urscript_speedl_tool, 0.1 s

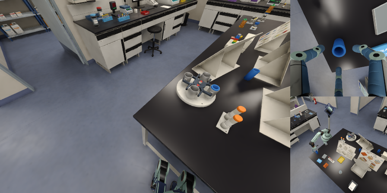R 796 422 -412, -1 100 0, 100 1 3, 81, tips 0 -48 146, 42 24 146, -42 24 147. Base. Head 23 53. Camera 549, 0 80 60, 100 0 0

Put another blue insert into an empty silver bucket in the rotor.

speedl(in_tool([-0.001, 0.005, 0.016, 0.00, 0.00, 0.00]), a=5)
rq_move(121)
set_thumb([0.000, 0.052, 0.000])
set_index([-0.039, -0.030, -0.001])
set_middle([0.037, -0.029, 0.000])
set_base([0.000, 0.000, 0.00])
set_head([0.00, 0.00])
